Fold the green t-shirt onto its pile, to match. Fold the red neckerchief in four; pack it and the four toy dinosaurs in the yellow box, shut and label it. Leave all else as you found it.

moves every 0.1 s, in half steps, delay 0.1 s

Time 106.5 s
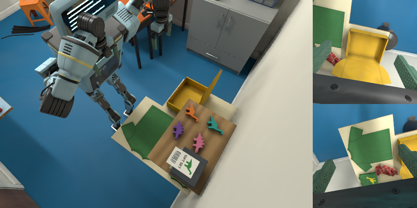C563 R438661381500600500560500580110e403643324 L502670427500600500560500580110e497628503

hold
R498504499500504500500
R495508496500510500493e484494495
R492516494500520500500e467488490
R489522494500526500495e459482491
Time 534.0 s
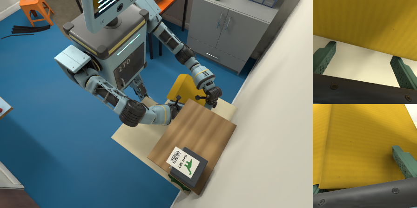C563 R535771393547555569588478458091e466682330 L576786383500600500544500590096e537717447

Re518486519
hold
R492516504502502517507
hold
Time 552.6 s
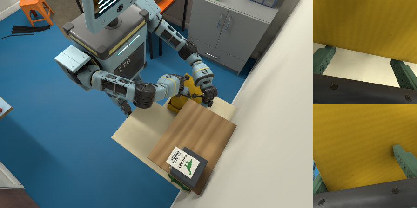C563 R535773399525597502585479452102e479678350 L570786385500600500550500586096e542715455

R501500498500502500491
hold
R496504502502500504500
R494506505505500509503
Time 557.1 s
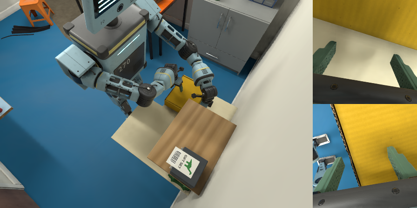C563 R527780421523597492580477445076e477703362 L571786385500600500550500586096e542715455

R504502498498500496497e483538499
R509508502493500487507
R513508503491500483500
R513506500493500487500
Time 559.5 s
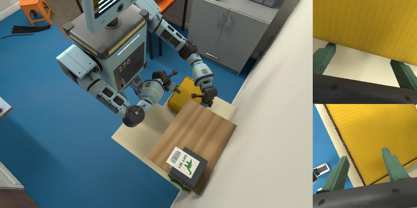C563 R524764407554584511562469428058e459707333 L570786385500600500550500586096e542715455

R489476449529510479500
R489474449528510481496
R488474447528508481500
R489472446529508479500
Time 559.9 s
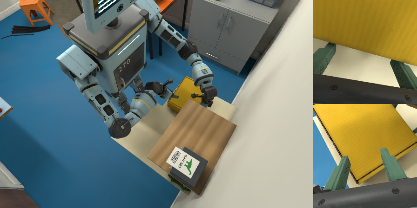C563 R521758396566571523553478418054e441711320 L570786385500600500550500586096e542715455

R486472446528510481500e412508460
R485470448526512482497e409514470
R485468445527516488500e408528484
R483470444528520494500e411532494
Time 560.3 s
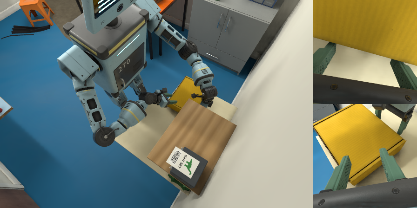C563 R518752384577556530542490410051e422715313 L570786385500600500550500586096e542715455

R481470442528522496500e416528501
R479466438527522498500e423514498
R478468437527522498500e430502496
R478468437527522498497e431500497
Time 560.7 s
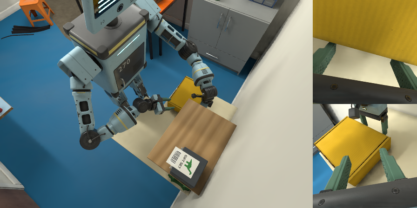C563 R513745371583549528527509404051e405718312 L570786385500600500550500586096e542715455

R478464437527522498507
R476464436527524498500
R477462434527524498500
R478462437527522498497
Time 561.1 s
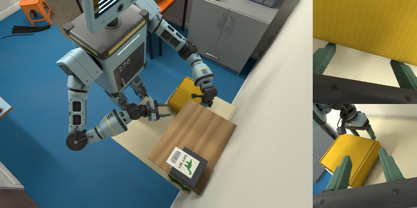C563 R508736357588543522510528405048e391715311 L570786385500600500550500586096e542715455

R477462439527522498500
R477460442527522498500
R479458443527522498500e459466494
R480458444527524498500e462466493
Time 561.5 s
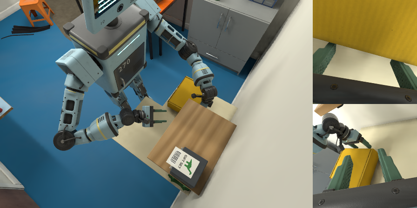C563 R503726342592538514493550413045e381708310 L570786385500600500550500586096e542715455

R480454447526524500500e464470497
R478450450524524498503e467472500
R478446450524524498500e468468498
R477446452526526500494e471466498
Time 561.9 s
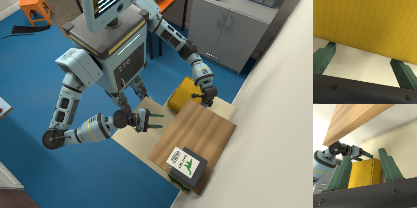C563 R499717332593536505480563425048e373701309 L570786385500600500550500586096e542715455

R478438453524526498500e474462498
R480436454524524498500
R480438454524524498500
R479440456524526498500
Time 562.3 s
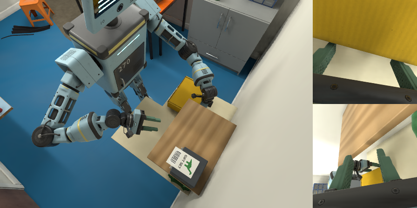C563 R494703322594535494468576443042e368692308 L570786385500600500550500586096e542715454

R482444458524526498500
R485446461524526498503
R488452460524524498500
R489458461525524497496e500484497
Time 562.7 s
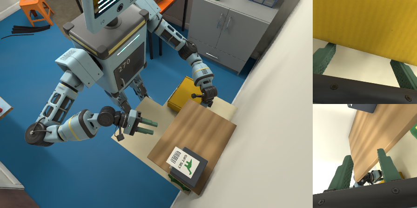C563 R490691313592536482460585466045e366687308 L570786385500600500550500586096e542715454

R493464459525526494500e505494496
R498468460523526493495
R502470461523524493500
R505470461523524493500
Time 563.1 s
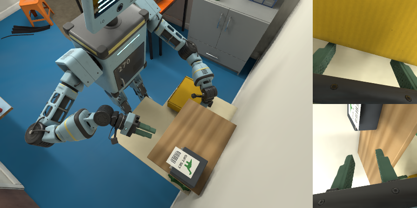C563 R490684304589536472460591490038e369687307 L570786385500600500550500586096e542715454

R508476458523524493500
R511478460522524492500
R509484469518520493500
R509490479514514495503
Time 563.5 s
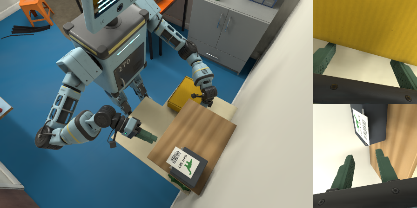C563 R492679296585537463465593511038e377693305 L570786385500600500550500586096e542715454

R503496490507508498500
hold
R500500500500500500495
hold
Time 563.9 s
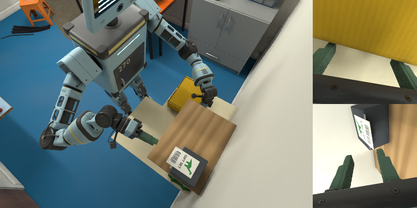C563 R492679295584537461466593516037e379694305 L570786385500600500550500586096e542715454

hold
hold
hold
R502508497498502496500
R508518493496502492500
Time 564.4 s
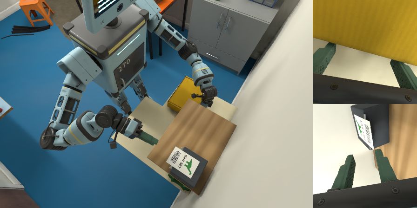C563 R492679295584537461467593515036e378695305 L570786385500600500550500586096e542715454

R513526490494502488503
R518530486492502484496
R522530484492502484500e500536513
R523528483494502485492e507538513
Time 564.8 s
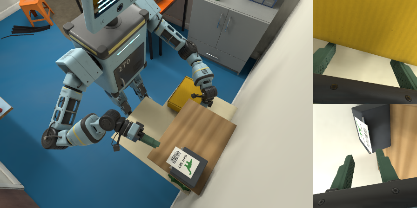C563 R496685292587525458477597511032e378701308 L570786385500600500550500586096e542715454

R528524484494502485500e517544513
R531520483494504488500
R527516485495502491500
R520508488495502494500
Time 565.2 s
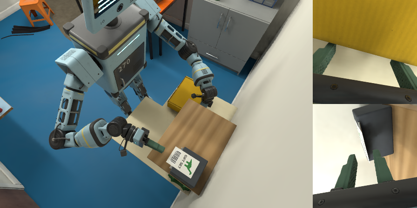C563 R502690289588516456486599508029e382710310 L570786385500600500550500586096e542715455

R511506493
R503502500501500498500
hold
R500500500500500500500
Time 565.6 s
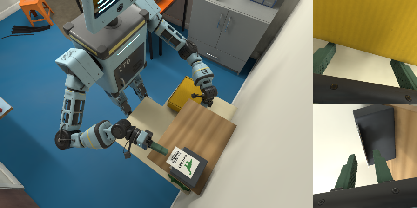C563 R504691287588513455488599506029e384712311 L570786385500600500550500586096e542715454

R500500500500500500503
R504500498
R511500496500500500495
R519502492
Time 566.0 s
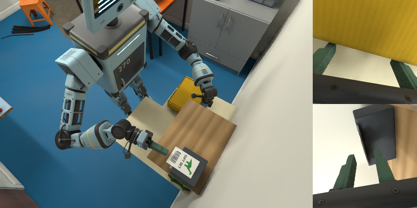C563 R505691287588513455488599506032e385713311 L570786385500600500550500586096e542715454

R521502489500500500490
R523500487
R524500488e522498494
R519502492
